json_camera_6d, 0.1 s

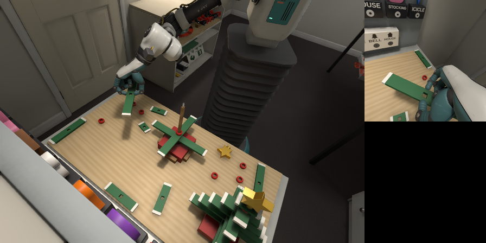R -191 -95 660, -3 84 55, -100 1 -7, 13, tips 18 26 107, 17 65 108, 7 45 62, -10 42 56, -22 41 51. Base. Camera 637, 11 -63 -77
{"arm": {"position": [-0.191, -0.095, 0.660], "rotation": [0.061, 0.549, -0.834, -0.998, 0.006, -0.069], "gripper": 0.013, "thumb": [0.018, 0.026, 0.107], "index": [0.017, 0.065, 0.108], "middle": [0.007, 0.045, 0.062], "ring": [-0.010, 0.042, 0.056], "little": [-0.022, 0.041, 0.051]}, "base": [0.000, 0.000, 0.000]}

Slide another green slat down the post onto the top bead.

{"arm": {"position": [-0.149, -0.098, 0.623], "rotation": [0.220, 0.535, -0.816, -0.975, 0.155, -0.161], "gripper": 0.000, "thumb": [0.018, 0.038, 0.102], "index": [0.019, 0.052, 0.102], "middle": [0.007, 0.045, 0.062], "ring": [-0.011, 0.042, 0.056], "little": [-0.021, 0.041, 0.051]}, "base": [0.000, 0.000, 0.000]}
